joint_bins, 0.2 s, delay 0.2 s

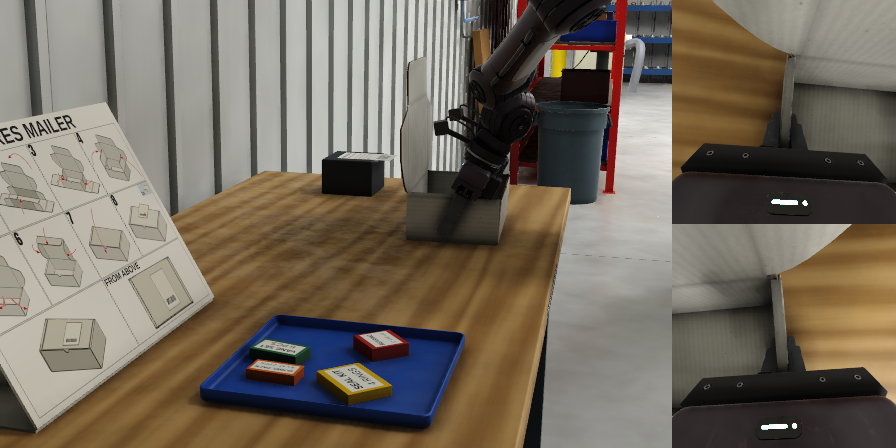R joints 68 33 -113 94 -38 -40 138, 485 -115 23, 43 1 -90, 3 -100 0, 10. L joints 62 36 -104 96 -40 -47 135, 479 120 30, 45 1 -89, 3 -100 0, 10. Torso joints 839. Base. Camera 258 1650 400, 25 -94 -23, -96 -26 0

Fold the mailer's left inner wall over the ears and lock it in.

128 128 128 128 128 128 128 20 128 128 128 127 128 128 127 19 128 128 128 128
